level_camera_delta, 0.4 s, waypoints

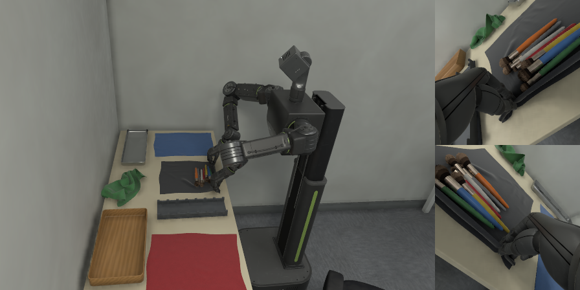R 51 1056 1517, 0 100 0, -99 0 -14, 0, tips 12 33 106, 19 41 105, 3 39 106, -11 38 102, -23 40 91. L 72 1057 1311, 0 100 1, 99 0 14, 0, tips 13 -33 105, 18 -42 105, 3 -39 105, -10 -38 103, -23 -40 92. Base. Camera 1069, 4 52 85, 100 -7 0

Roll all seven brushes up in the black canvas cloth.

R491484499t506542476i495478488m502488493r500501500l500500500 L493484499500500500500t506461477i497522488m501509495r500500500l500500500 B500500500
